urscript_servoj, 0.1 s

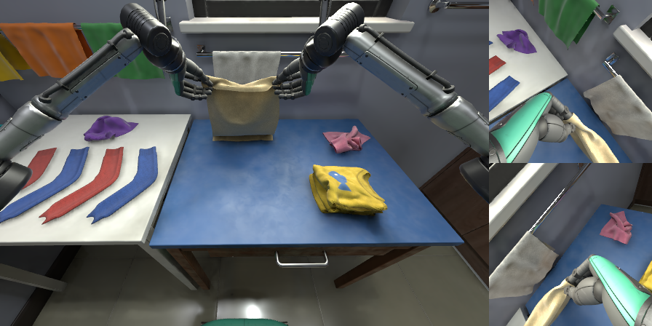R joints 91 35 -61 87 54 -76 133, 707 -97 1018, 48 70 -52, 48 -71 -52, 0, tips 15 44 124, 22 51 126, 5 49 127, -12 47 122, -28 49 110. L joints 89 35 -58 88 52 -77 132, 706 104 1018, 49 -70 -53, -48 -72 51, 0, tips 12 -45 123, 22 -48 125, 1 -51 127, -12 -47 122, -28 -49 109. Torso joints 174. Base. Head 0 33. Camera 182 0 1218, 70 0 -71, 0 -100 0
servoj([1.5882, 0.6098, -1.0631, 1.5207, 0.9403, -1.3203, 2.3193]) # right
rq_move(255) # right
set_thumb([0.015, 0.044, 0.124]) # right
set_index([0.022, 0.051, 0.126]) # right
set_middle([0.005, 0.049, 0.127]) # right
set_ring([-0.012, 0.047, 0.122]) # right
set_little([-0.028, 0.049, 0.110]) # right
servoj([1.5467, 0.6065, -1.0040, 1.5326, 0.9063, -1.3521, 2.2957]) # left
rq_move(255) # left
set_thumb([0.012, -0.045, 0.123]) # left
set_index([0.022, -0.048, 0.125]) # left
set_middle([0.001, -0.051, 0.127]) # left
set_ring([-0.012, -0.047, 0.122]) # left
set_little([-0.028, -0.049, 0.109]) # left
set_torso([0.174])
set_base([0.000, 0.000, 0.0000])
set_head([-0.0013, 0.5769])

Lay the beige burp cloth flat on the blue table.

servoj([1.5452, 0.6537, -1.0664, 1.6200, 0.9351, -1.3568, 2.3749]) # right
set_thumb([0.020, 0.080, 0.103]) # right
set_index([0.018, 0.028, 0.115]) # right
set_middle([0.006, 0.036, 0.119]) # right
servoj([1.5004, 0.6486, -1.0065, 1.6352, 0.9010, -1.3922, 2.3537]) # left
set_thumb([0.021, -0.079, 0.103]) # left
set_index([0.018, -0.027, 0.114]) # left
set_middle([0.006, -0.037, 0.119]) # left
